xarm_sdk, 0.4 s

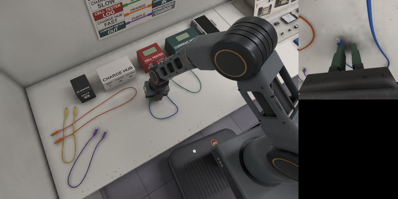R 286 -402 26, 15 -2 -99, -97 18 -15, 17. Base. Camera 436 -60 793, -15 -40 -90, -93 37 -1
arm.set_servo_cartesian([286.5, -402.2, 25.8, -171.3, 0.2, -100.5])
arm.set_gripper_position(153)
base.move(0.0, 0.0, 0.0)

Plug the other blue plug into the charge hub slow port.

arm.set_servo_cartesian([303.7, -405.6, 20.5, -171.3, 0.1, -100.5])
arm.set_gripper_position(155)
